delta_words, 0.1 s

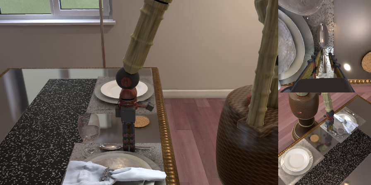R -42 643 902, 0 100 0, -1 0 100, 29. Camera 667, 0 42 91, 100 1 0

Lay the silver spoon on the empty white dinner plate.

R right 1 near 1 close 29
